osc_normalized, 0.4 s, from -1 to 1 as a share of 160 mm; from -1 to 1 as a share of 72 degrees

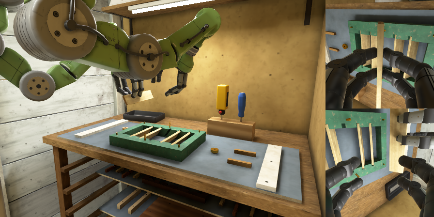R 460 -71 238, -9 61 -79, -12 78 62, 55, tips 18 -36 146, 18 35 146, -18 36 146, -18 -35 147. L 390 12 206, 8 -44 -89, -13 88 -45, 3, tips 18 9 147, 18 -9 147, -18 -9 146, -18 9 146. Base. Camera -146 -565 310, 76 62 -20, 63 -77 -1

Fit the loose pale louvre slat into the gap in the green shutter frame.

[0.110, -0.540, -0.221, -0.124, -0.014, 0.001, 0.12, 0.000, 0.000, 0.000, 0.000, 0.000, 0.000, 0.000, 0.000, 0.000, 0.000, 0.000, 0.000, 0.139, -0.209, -0.186, 0.303, 0.030, 0.004, 1.00, 0.000, 0.000, 0.000, 0.000, 0.000, 0.000, 0.000, 0.000, 0.000, 0.000, 0.000, 0.000, 0.000, 0.000, 0.000]
